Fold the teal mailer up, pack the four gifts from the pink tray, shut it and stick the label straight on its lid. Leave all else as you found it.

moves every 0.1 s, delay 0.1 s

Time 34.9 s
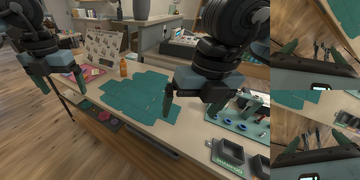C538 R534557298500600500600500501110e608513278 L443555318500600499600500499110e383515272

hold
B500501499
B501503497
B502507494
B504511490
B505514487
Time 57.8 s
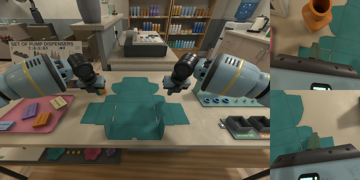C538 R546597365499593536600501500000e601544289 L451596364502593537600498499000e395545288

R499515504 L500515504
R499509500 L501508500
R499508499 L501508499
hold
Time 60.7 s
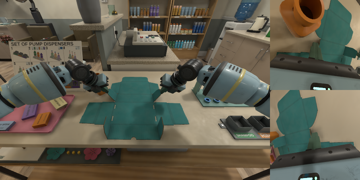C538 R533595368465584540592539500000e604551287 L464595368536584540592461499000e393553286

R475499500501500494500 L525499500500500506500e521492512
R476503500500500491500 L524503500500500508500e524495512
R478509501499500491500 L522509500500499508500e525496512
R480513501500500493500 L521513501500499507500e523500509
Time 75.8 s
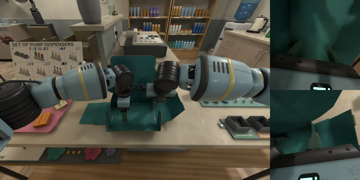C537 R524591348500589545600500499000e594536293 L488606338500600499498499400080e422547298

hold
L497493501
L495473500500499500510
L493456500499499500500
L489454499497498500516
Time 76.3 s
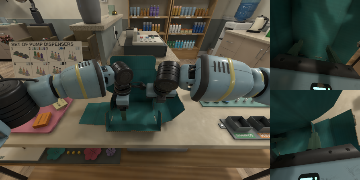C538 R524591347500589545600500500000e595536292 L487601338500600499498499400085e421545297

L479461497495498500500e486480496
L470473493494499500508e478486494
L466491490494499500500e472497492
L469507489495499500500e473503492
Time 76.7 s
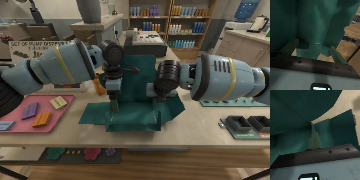C538 R524591347500589545600500500000e595536292 L478584336500600492500492400109e415536296

L481514493497499500500e483506495
L495511498e495506499
L501509501
L501507502500500500481
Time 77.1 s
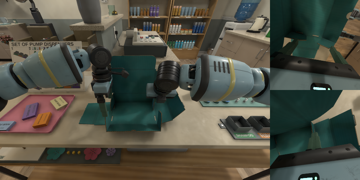C538 R524591347500589545600500499000e595536292 L470587333500599488502488401109e407539294

L500507506499500500500
L500508510498500500471
L500509513500500501500
L500509513503500501477
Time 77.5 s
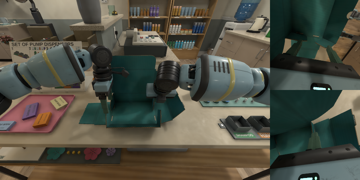C538 R524591347500589545600500500000e595536292 L470587335501599484501484401072e410539295

L500509511507500500500
L500508511510500500489
L500508509512500500500
R501504499 L500507507514500501492
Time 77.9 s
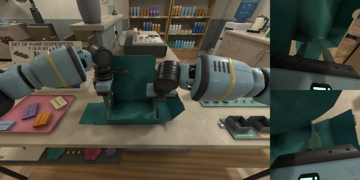C538 R524591347500589545600500500000e595536292 L470589339500600492501492400047e410540295

R504489496497500501500 L500508505515500501500
R510473493495499503500 L500507504514500500500
R521468493493498507500 L500506502509500500500
R531475493490497511500e535495480 L500506500503500500493e497503499
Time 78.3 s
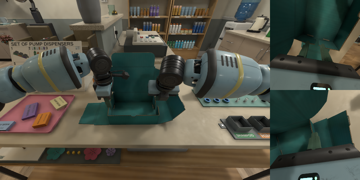C538 R526585345498591542600502500000e597534290 L470590341500599512502512401038e405539292

R539485495489496512500e538501477 L501508499e498499499
R542492496489496512500e535508477 L501507499e500499500
R542502497488497512500e531514478 L501507499
R542508498489497513500e526516480
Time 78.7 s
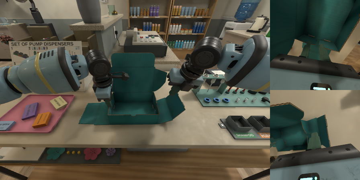C538 R542577343481594527598519504000e613534281 L470590341500599516502516401031e404539292

R540515499489496512500e521516482
R536521499489496512500
R524532499489497512500
R513541500490497510500 L500507500499500501500
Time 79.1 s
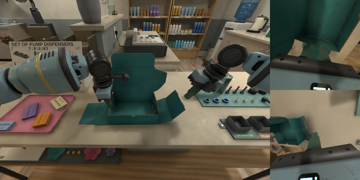C538 R559584342462592509593538504000e622542273 L470591341500599516502516401031e404539292

R502543501494498506500
R496540500
R496525500
R498509501
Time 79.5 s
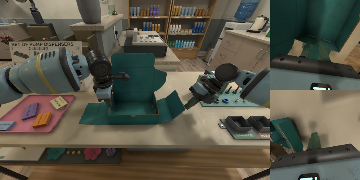C538 R562601342453588499588547502000e622551273 L470591341500599516502516401031e404539292

hold
hold
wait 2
R500500500
Re501496500
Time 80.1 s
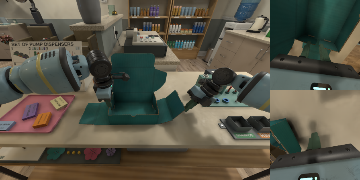C538 R561604342453588499588547502000e622552274 L470591342500599516502516401031e404539292

hold
hold
hold
R490497502
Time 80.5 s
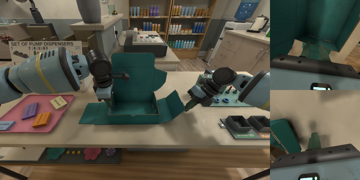C538 R561603342453588499588547502000e622551274 L470590341500599516502516401031e404539292

R481493502500500500510
R478487502500500501509
R481482501500500502519
R483481500499500502500
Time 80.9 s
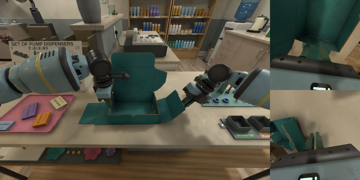C538 R554599342452588499588548502008e620550276 L470590341500599516502516401031e404539292

R485484501500500502536
R484486506507503501500
R482487510513507501521
R478488509514509505500e506496495
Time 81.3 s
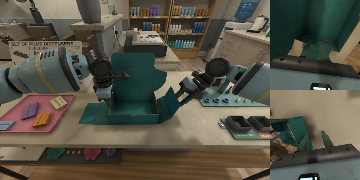C538 R546591344451587507587549503051e618548277 L470590341500599516502516401031e404539292

R474490507514509508500e507499493
R471495506513509508500e504503496
R469500505513510507500
R470503504513510504500
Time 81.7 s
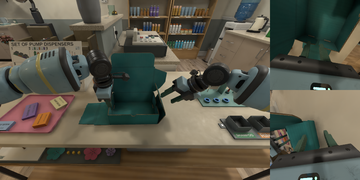C538 R535588346444577531582558502059e620547275 L470590342500599516502516401031e404538292

R472503503512509501491
R476504502507505498500
R480506501502502494490
R485509501500500488500
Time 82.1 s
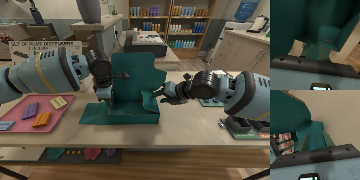C538 R524588347448571548581558502045e618549278 L470590342499599516502516401031e404539292

R492512501500500483500e480488516
R498511501499500484500
R501509501499500487495
R501509501500500489500 L499507499
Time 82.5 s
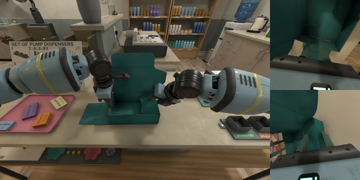C538 R520592347464580548592540502041e609545285 L470591342500599516502516401031e404539292

R501509501500500489496
R501512501500500488500
R502517501500500486500
R501517500500500486500
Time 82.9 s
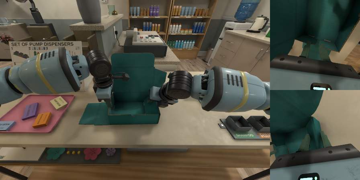C538 R520596347478585548597524503037e604543288 L470591342500599516502516401030e404539292

R501514500499500488497
R501512501499500489500
R501511501500500490500e484494507
R503507501500500492500e488494505
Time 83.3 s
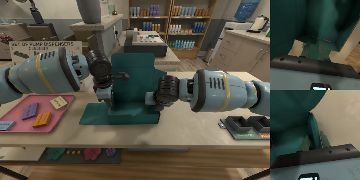C538 R521602347493587548600507503035e597543292 L470591341500599516502516401030e404539292

R506503501500501494482
R506502501
R508502501500500499490
R506503501500500499490
